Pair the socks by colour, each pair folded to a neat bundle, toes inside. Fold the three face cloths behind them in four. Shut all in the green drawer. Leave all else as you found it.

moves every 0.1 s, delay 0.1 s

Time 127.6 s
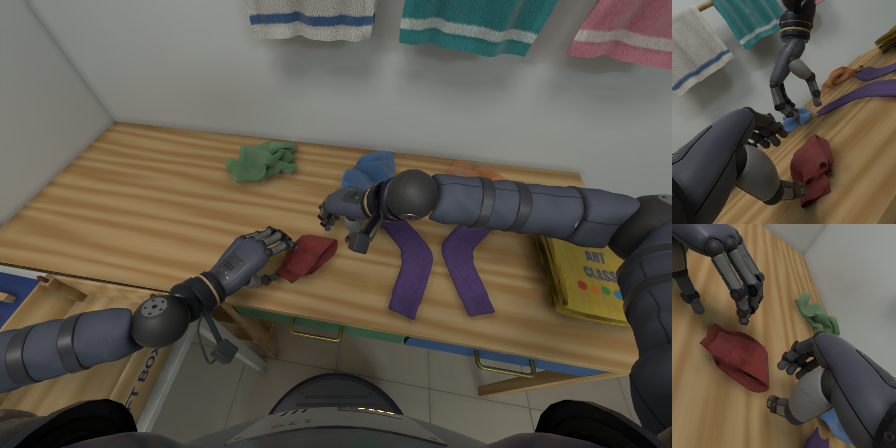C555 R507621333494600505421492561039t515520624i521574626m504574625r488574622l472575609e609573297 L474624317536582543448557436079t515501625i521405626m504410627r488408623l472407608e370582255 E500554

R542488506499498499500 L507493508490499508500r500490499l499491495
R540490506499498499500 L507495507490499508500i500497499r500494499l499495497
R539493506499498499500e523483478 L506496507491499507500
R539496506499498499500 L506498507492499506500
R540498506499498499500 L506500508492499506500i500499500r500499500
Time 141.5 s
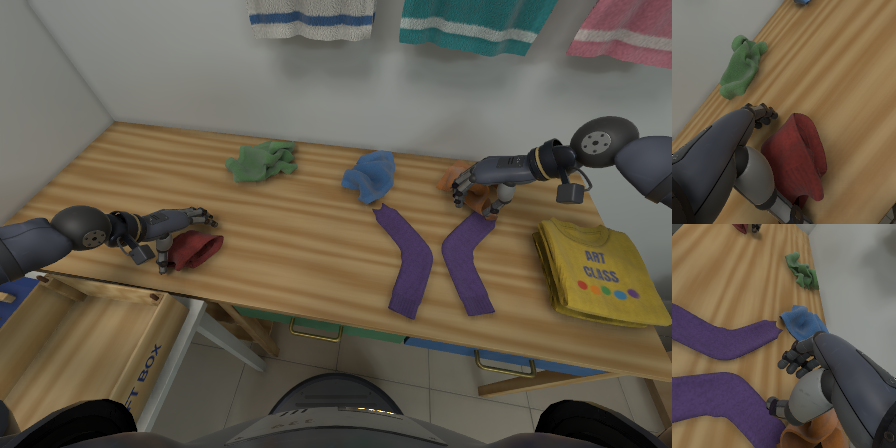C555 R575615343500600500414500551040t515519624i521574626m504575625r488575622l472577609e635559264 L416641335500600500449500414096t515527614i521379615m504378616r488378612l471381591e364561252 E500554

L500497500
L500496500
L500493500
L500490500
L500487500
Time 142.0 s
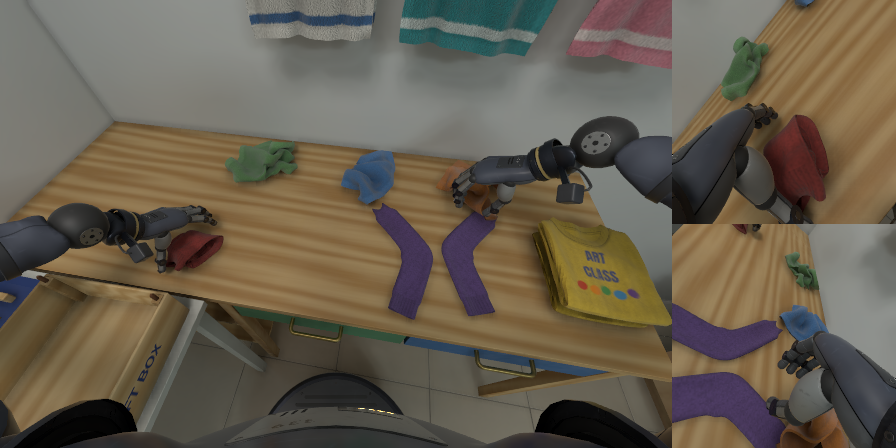C555 R575615343500600500414500551040t515519624i521574626m504575625r488575622l472577609e635559264 L416639335500600500449500414096t515527614i521379615m504378616r488378612l471381591e364560251 E500554

L500484500
L500481500
L500479499500500499500
L500478500
L500477500
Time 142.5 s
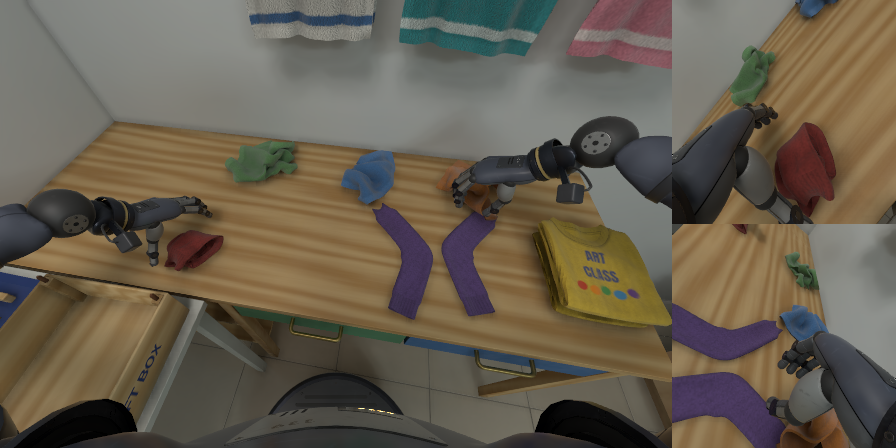C555 R575615343500600500414500551040t515519624i521574626m504575625r488575622l472577609e635559264 L415629334500600500449500414096t515527614i521379615m504378616r488378612l471381591e363557249 E500554

L500481500
L500485500
L500491500
hold
hold
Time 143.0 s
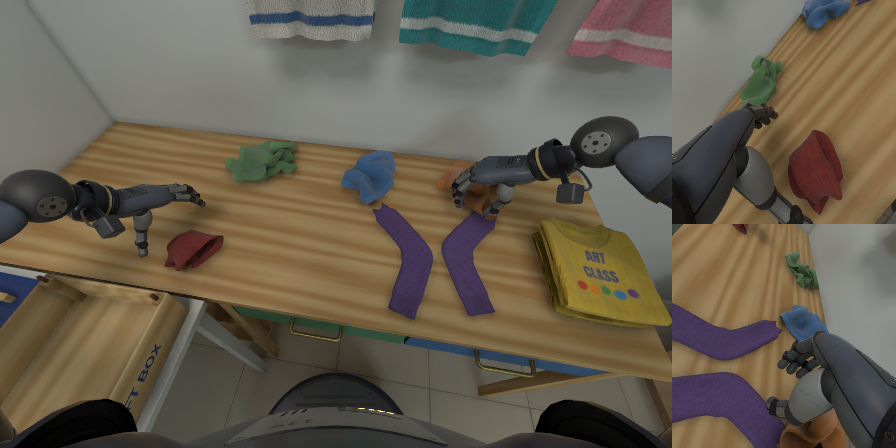C555 R575615343500600500414500551040t515519624i521574626m504575625r488575622l472577609e635559264 L416621335501600500449500414096t515527614i521379615m504378616r488378612l471381591e363556247 E500554

hold
B500500495
B500500481
B500500462
R502500499 L502499500 B500500449
B500500446
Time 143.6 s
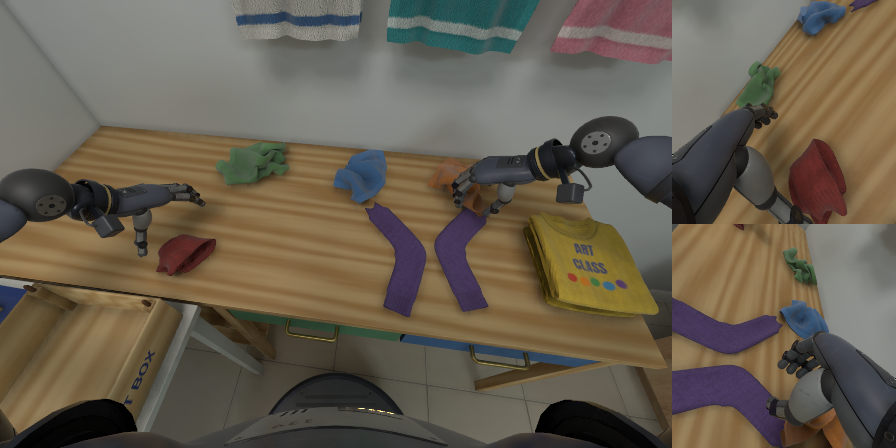C555 R575615343500600500414500551040t515519624i521574626m504575625r488575622l472577609e636559261 L416621335501600500449500414096t515527614i521379615m504378616r488378612l471381591e364556250 E500554

B500500453
R499500500 B500500468
hold
R498500501 L498501500
hold
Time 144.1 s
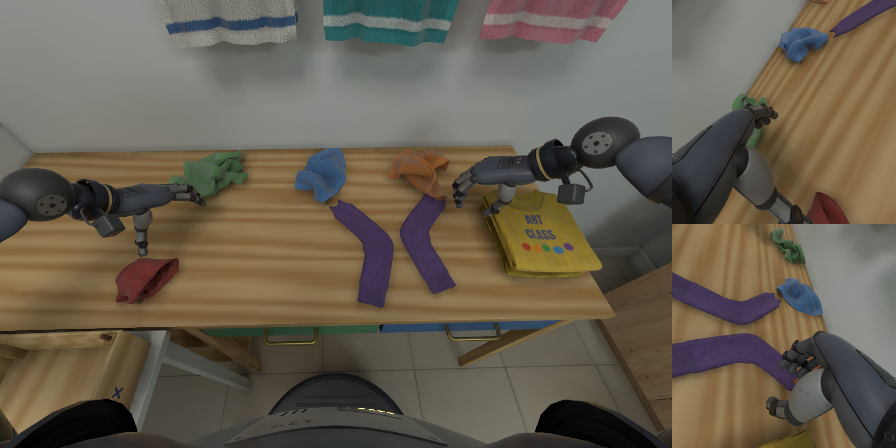C555 R575615343500600500414500551040t515519624i521574626m504575625r488575622l472577609e634559264 L416621335500600500449500414096t515527614i521379615m504378616r488378612l471381591e362556247 E500554

hold
hold
hold
Li500501501
Lt501496503i500505504m500503502r500501501l500501501
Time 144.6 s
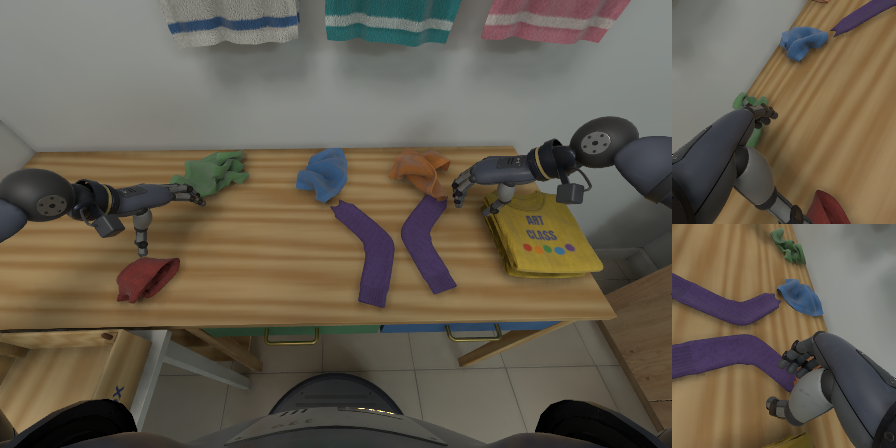C555 R575615343500600500414500551040t515519624i521574626m504575625r488575622l472577609e634559264 L416621335500600500449500414096t515527614i521379615m504378616r488378612l471381591e362556247 E500554

Lt501491507i500512508m500508506r500506504l500503503
Lt497487508i500513508m500509507r499506505l500507506
Lt501489505i500511505m500510506r499509506l500510508
Lt501493502m500509504r500507505l500507505
Lr501509505l500504503
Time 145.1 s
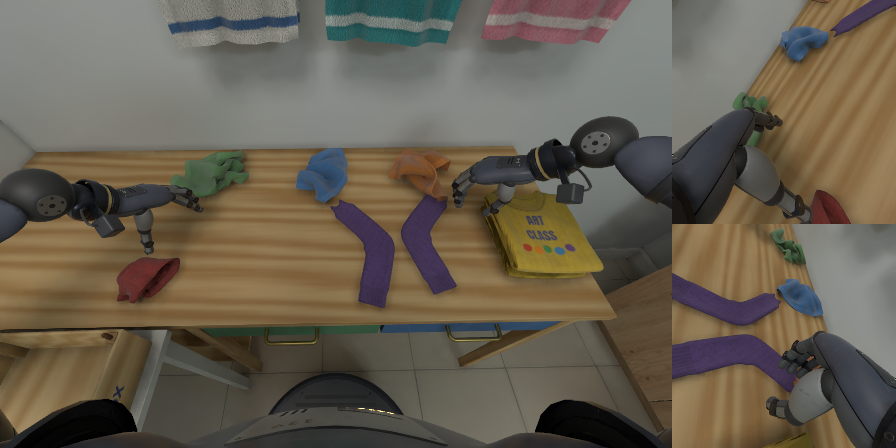C555 R575615343500600500414500551040t515519624i521574626m504575625r488575622l472577609e635559264 L416621335500600500449500414096t515514622i521394624m504389623r487386618l471390598e363556247 E500554

Lt500499501l500503503
Lt500499501l500503503
Lt500500501r500501500
hold
Rt500504500i500496500m500496500r500496500l500496500 Lt500496501i500508501m500505500r500504500l501503502
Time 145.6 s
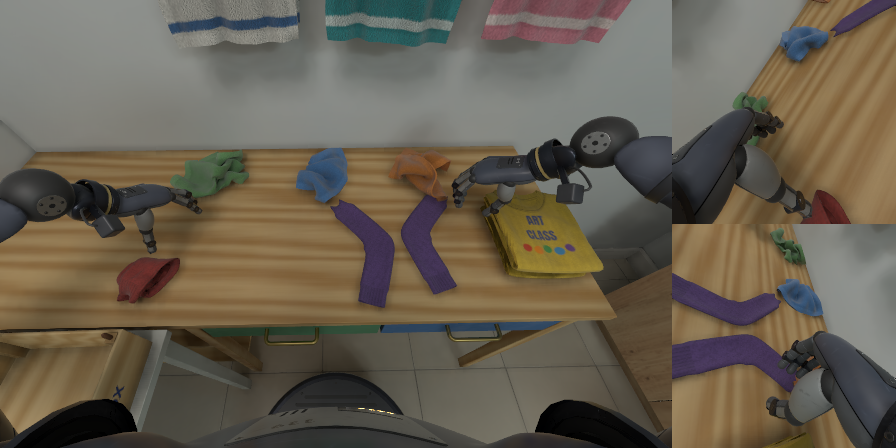C555 R575615343500600500414500551040t515519624i521574626m504575625r488575622l472577609e635559264 L416621335501600500449500414096t515512623i521394624m504394625r488394622l471395602e363556247 E500554

Rt500505500i500497500m500499500 L503499500500501500500t500488501i500517501m500513500r500512500l501509505
Rt501512498i500493498m500498499 L507499499t500487501i500515501m500513500r500512500
R500500501t500502500i500498500m500499500 L513498498500503500500t500487500i500513500m500513500r500511500l500509504
R499501502t500506499i500496499m500497500 L519498497500504500500t500488500i500513500m500512500r500512500l500510503
R499501503t499496501i500502501m500498501 L525497496500505500500t500488500i500512500m500512500r500512500l500510502
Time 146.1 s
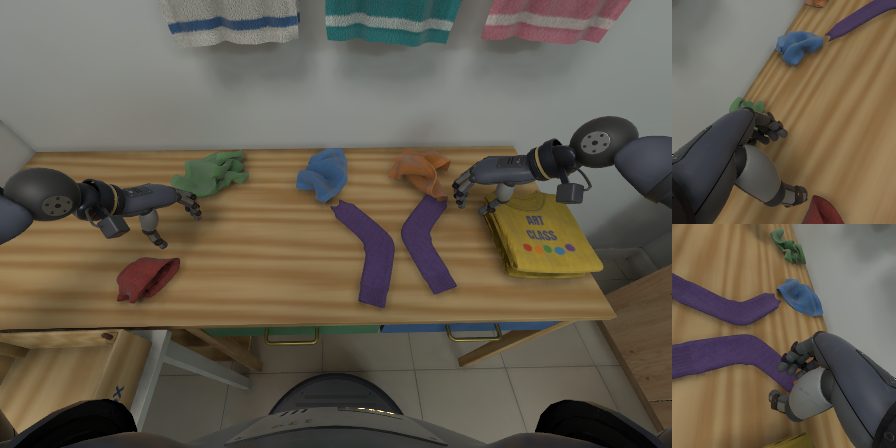C555 R575615343500600500414500551027t516527624i521568625m504571625r488571622l472573609e634559264 L421621334500600500446500416065t515494624i521417625m504412625r488411622l472409608e363557249 E500554

R499501503 L530497496500506500500t500488500i500512500m500512500r500511500l500512501
R499501503 L534497495500507500500t500489500i500505500m500512500r500512500l500513500
R499501503t500498500 L538496494500509500500t500490500i500505500m500506500r500511500l500511500
R499501504 L541496494500509500500t500498500m500505500r500505500l500505500
R499501504500499500500 L544496494500509500500t500497500m500503500r500503500l500502500
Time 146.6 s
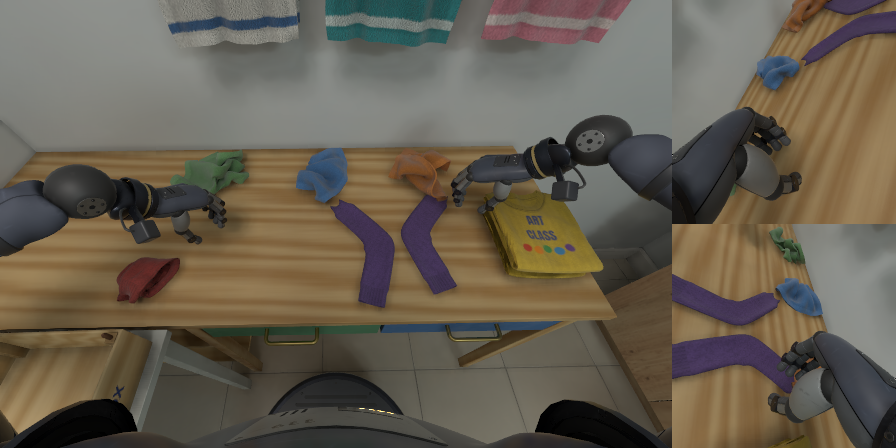C555 R574616345500600500414500551031t515524624i521570626m504570626r488571622l472573609e634560266 L439619331500600500435500424036t515479625i521429625m504427625r488428622l472426609e365562259 E500554

R499501504 L546496494500510500500i500501500m500501500
R499502505 L547496493500510500500t500491498i500504499m500502499
R499502505 L548496493500510500500t500498500i500501500m500501500e517512535
R499502505 L548496493500510500500t500501500i500499500
R499502505 L547497493500510500500
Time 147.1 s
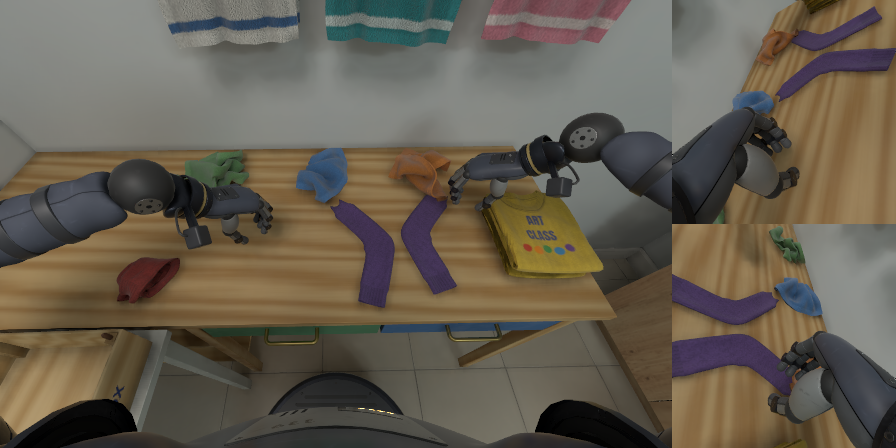C555 R574617347500600500414500550031t515523624i521570626m504570626r488571622l472573609e633561268 L464617327500600500422500437030t515475624i521431625m504430625r488429622l472427609e374569276 E500554

R499502505 L546498493500510500500
R498501504500499500500 L544498494500509500500
R498502504 L542499494500508500500
R498502505 L541500495500508500500
R499503505 L541501495500508500500e531506528
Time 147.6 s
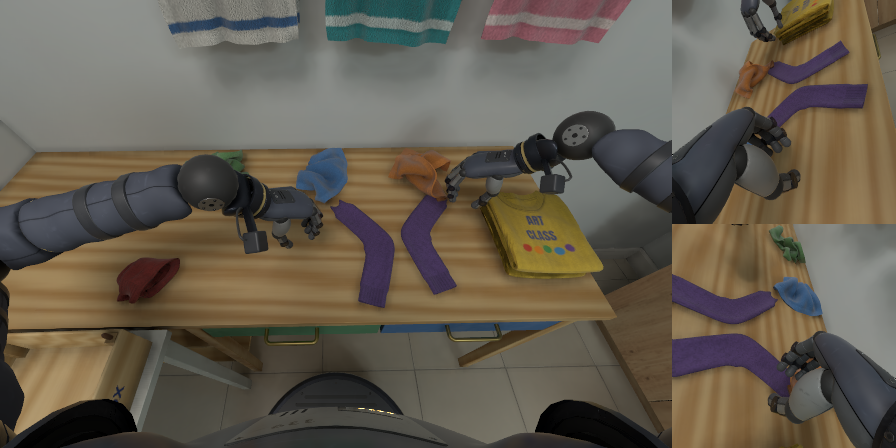C555 R573618350500600500413500549031t515523624i521570626m504570626r488571622l472573609e631562271 L488616324499600500413499451032t515477624i521430625m504430625r488429622l472427609e389576294 E500554

R499503505 L543501495500508500500
R498504506500499501500 L544502495500508500500
R498504507 L546503495500509500500
R498505507 L547505496500509500500
R498505507501499500500 L548505496500509500500
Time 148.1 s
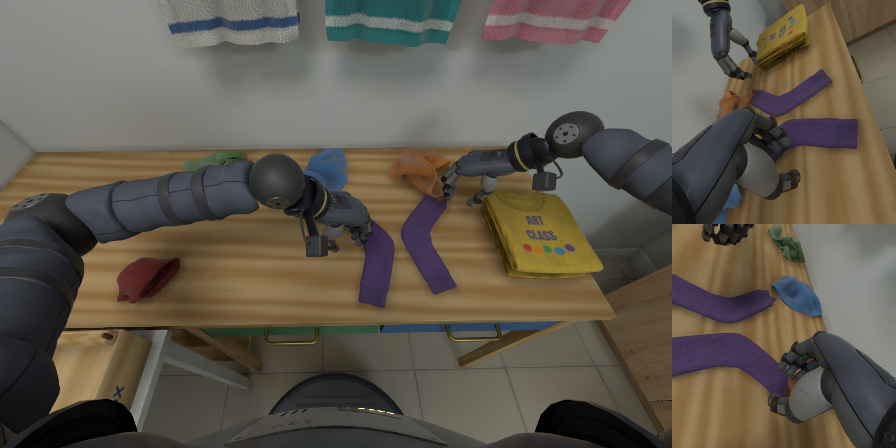C555 R572620353499600500413499549031t515523624i521570626m504570626r488571622l472573609e630563274 L512618321499600499406498466032t515477624i521430625m504430625r488429622l472427609e410580307 E500554

R498506507501499501500 L547505496500509500500
R498506507 L546505496500508500500
R498507507 L545506496501508500500e543501511
R497507506501499500500 L543506497501508500500e541499509
R498507505501499501500 L540507497500507500500
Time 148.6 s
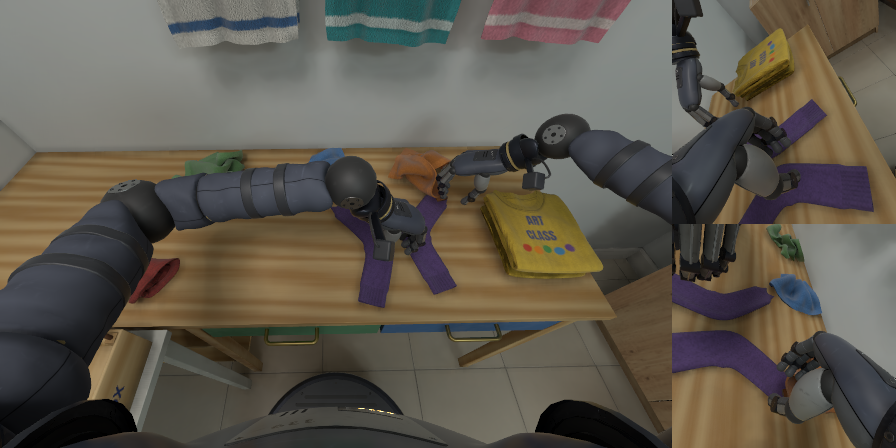C555 R571623357498600501412498548031t515523624i521570626m504570626r488571622l472573609e628565277 L536621319497600500402497481032t515477624i521430625m504430625r488429622l472427609e434581314 E500554

R498506505 L537507497500506500500
R498506505 L533507497500506500500
R498507504 L528507498500505500500
R499507503500499500500 L523508499500504500500
R499508502 L520509499500503500500e520495500
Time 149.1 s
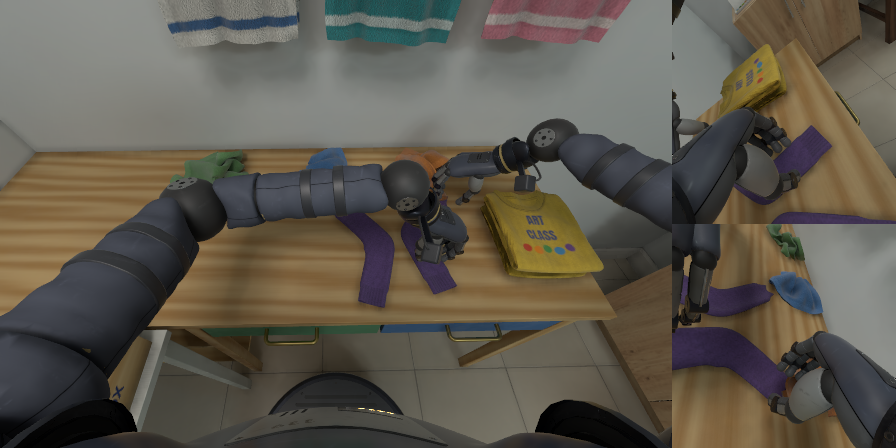C555 R570627359497600501412497547031t515523624i521570626m504570626r488571622l472573609e626568279 L553625318496600499401496491032t515477624i521430625m504430625r488429622l472427609e451582314 E500554

R499508501500500501500 L518510499500502500500e517489502
R499510501 L516511500501502500500e516494500
R500510501 L514513500501502501500e516501497
R499510501501500500500 L512513500500502501500e514504496
R499509501 L511512500
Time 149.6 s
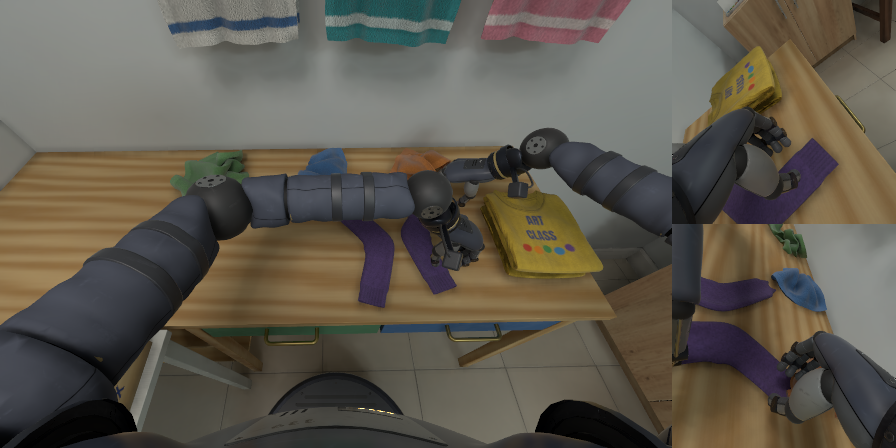C555 R570632360496600502412496547031t515523624i521570626m504570626r488571622l472573609e625570280 L561632318495600500400495495032t515477624i521430625m504430625r488429622l472427609e460580313 E500554

R500507501 L508509499500501500500
R500504500 L505505499
L502503500
R499500500
hold
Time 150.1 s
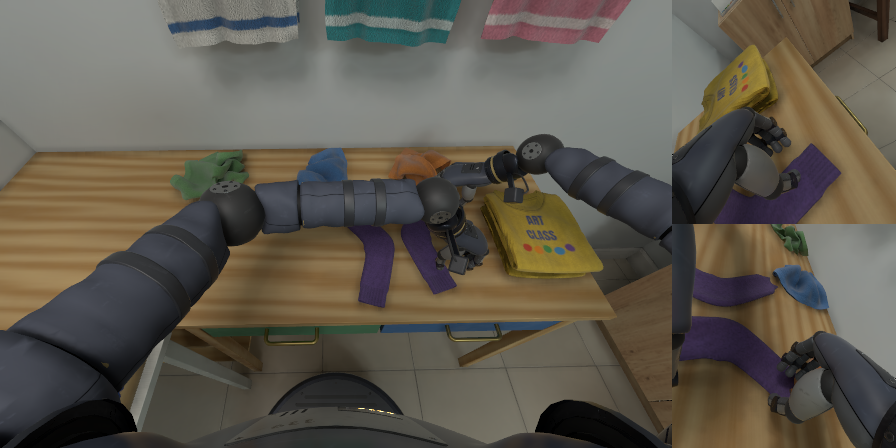C555 R570634360496600502412496547031t515523624i521570626m504570626r488571622l472573609e624571280 L564634318495600500400495496032t515477624i521430625m504430625r488429622l472427609e463581312 E500554

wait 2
R500506500 L500505500
R500512500 L499511499
R500515499 L499515499
R500513500 L499514500
R500508500 L500509500
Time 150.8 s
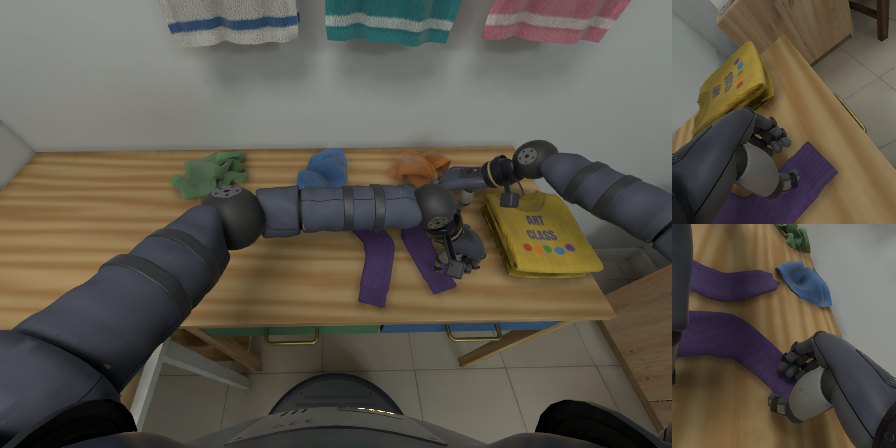C555 R570639360496600502412496547031t515523624i521570626m504570626r488571622l472573609e623573280 L563639318494600500400494496032t515477624i521430625m504430625r488429622l472427609e463584311 E500554

hold
hold
hold
R500500500
R500501500
R500502500 L500501500
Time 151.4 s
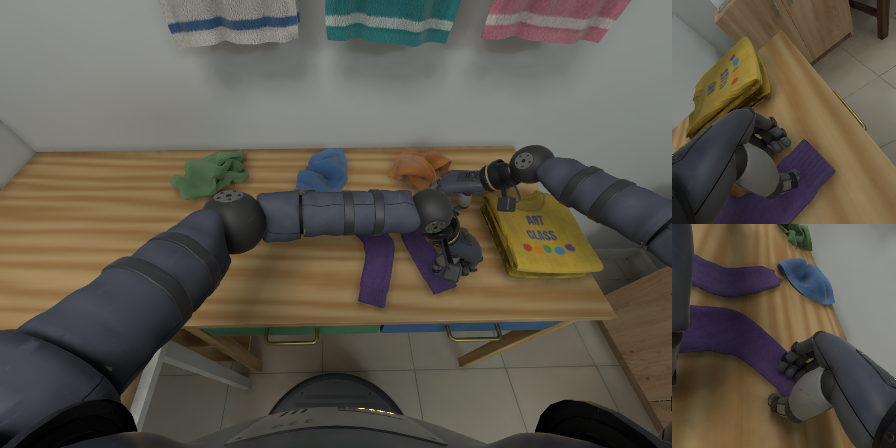C555 R570641360496600502412496547031t515523624i521570626m504570626r488571622l472573609e623574280 L564641318495600500400495496032t515477624i521430625m504430625r488429622l472427609e463585311 E500554

R499503500 L500502500
R499503500
L499502500
R500502500
L500502500
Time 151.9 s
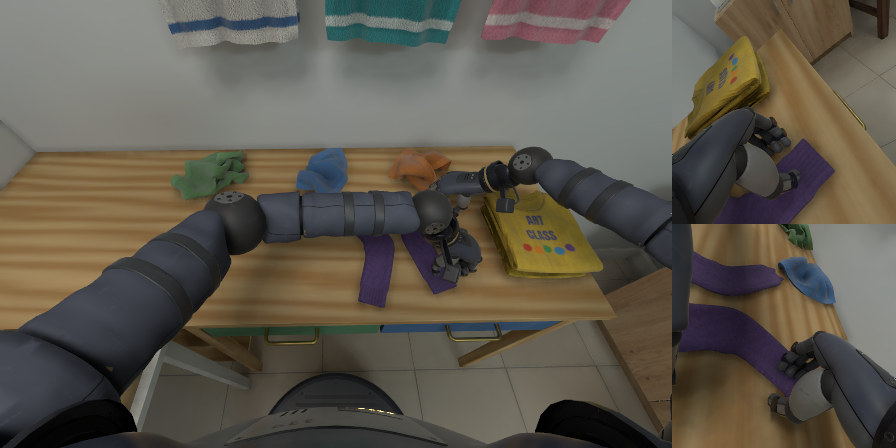C555 R570642361496600502412496547031t515523624i521570626m504570626r488571622l472573609e623574281 L564641318495600500400495496032t515477624i521430625m504430625r488429622l472427609e463585311 E500554

L500502500
R500503500m500501500 L500503500
Li500499501
hold
Rt500500501
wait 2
Li500498500
R499503500t500506500i500494500m500495500r500495500l500495500 L498503500t500496500i500505500m500504500r500505500l500505500
R498503500 L497503500
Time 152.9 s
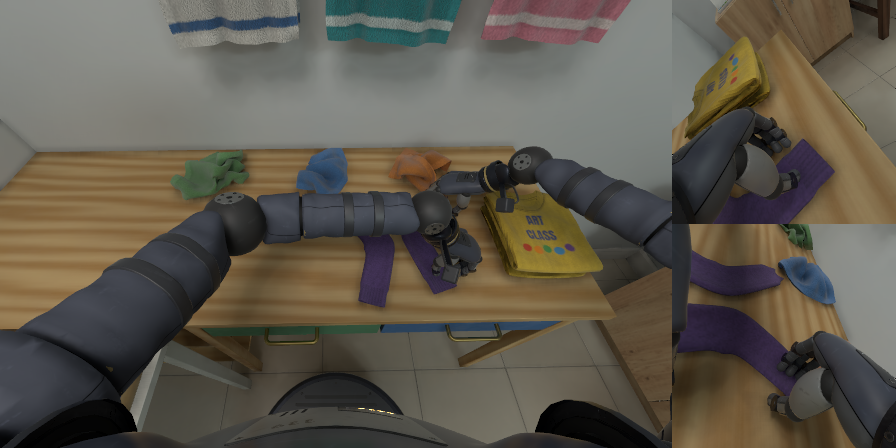C555 R570641361497600502412496547030t515524625i521569626m504570626r488570622l472572609e623574281 L564641318495600500400495496031t515476624i521431625m504431625r488430622l472428609e463585311 E500554

R497503501t500507500i500493500m500495500r500494500l500495500 L496503500t500496500m500505500r500506500l500505500
R496503502t500508499i500493500m500494500r500494500l501494500 L495504501t500496500i500506500m500504500r500506500l500505500
R496503502t500508499i500493500m500495500r500494500l501494500 L495504501i500506500m500504500r500506500l500505500
R496503502t500508499i500493499m500494499r500494500l500494500 L495504501t500496500i500506499m500505500r500506500l500505500
R497502502i500493500m500495500r500494500l500495500 L495504500t500496500i500507499m500505500r500506500l500505500
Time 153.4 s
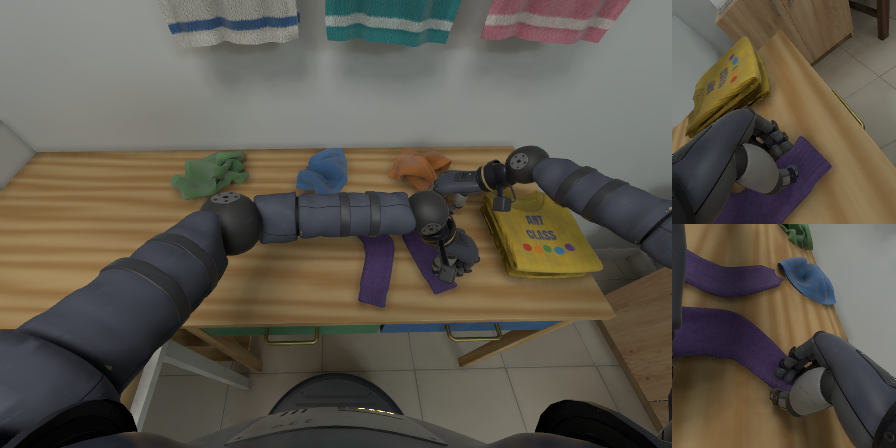C555 R568642361496600502412496547011t515532625i521557626m504560625r488560622l473562609e622575282 L562641318496600500400496496017t515470624i521438626m504438625r488440622l472437609e461586311 E500554

R497503501t500505500i500494500m500495500r500494500l500494500 L494504500t500496500i500506500m500505500r500506500l500505500
R497503501t500505500i500494499m500496500r500494500l500494500 L495503500t500496500m500505500r500506500l500505500
R497503501t500505500i500493498m500495500r500494500l500494500 L495504501t500496500i500505500m500505500r500506500l501505500
Rt500506500m500495500r500494500l500494500 L495504501t500496500i500507499m500505500r500506499l501505500
R499504501t500508499m500495500r500494499l500494500 Lt500496500i500507499m500505500r500505499l500505500
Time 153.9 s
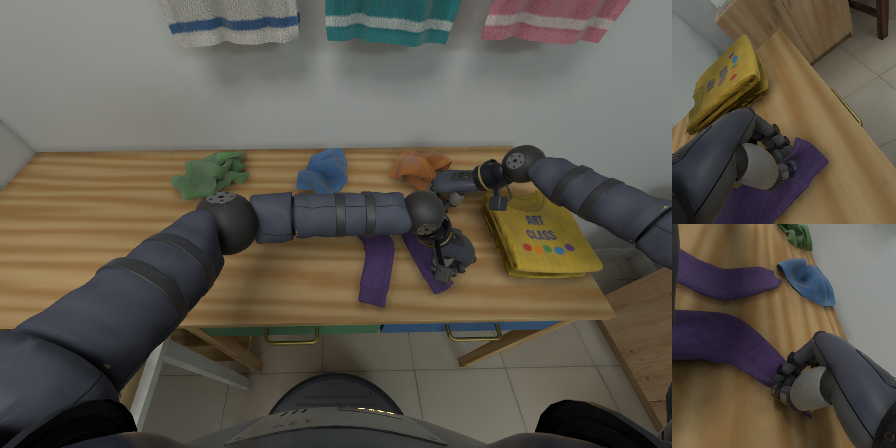C555 R567641362496600502412496547000t515536626i521550625m504552625r488551622l472553610e622575283 L560642318495600500400495496003t516464624i521445626m504446625r488450622l473445609e460586311 E500554

R499504501t500509499i500497499m500495500 Lt499496500i500506499m500505500l500505500
Rt500510499m500495500 Lt499496500i500505499m500505500l500505500
Rt501511497m500499499 L499504501t499495500i500506499m500505500
Rt502523491i499490496m500495497 Lt500493498i499505499m500503499
Rt504535485i498482492m501491495 Lt501480493i498511496m501506497
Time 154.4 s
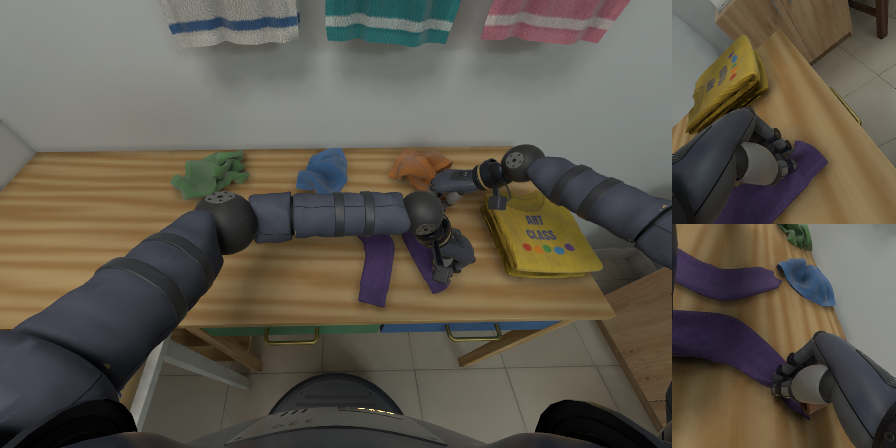C555 R567641362496600502412496547000t514539626i522550626m504549626r488547621l472549610e621575283 L560641318495600500400495496000t515463625i522448626m504450626r488453621l472451609e460586312 E500554

Rt504537483i497481491m501489495 L498505501t503469486i498518492m501510494
Rm501490495 Lt504466484i498519491
Rt505536484
hold
Li497520491
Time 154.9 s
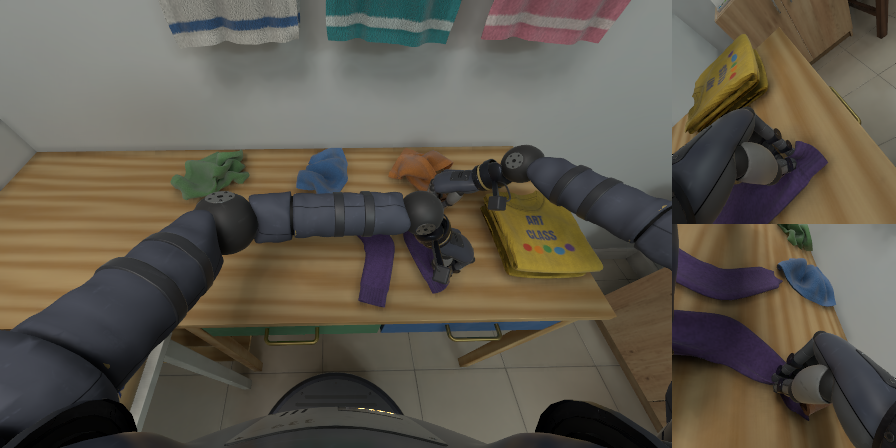C555 R567642362496600502412496547000t514542625i522551626m503548625r488547621l472549610e622575283 L560642318495600500400495496000t516461625i523448626m502453625r488453621l472451609e460586311 E500554

hold
R500503500i497480491 L499504500499501500500
R499502498499499500500 L499503499
R499501496499498500500 L499502496500501499500
R498498493499497499500 L498499493500502498500
R497495491499497498500 L497496490500502498500
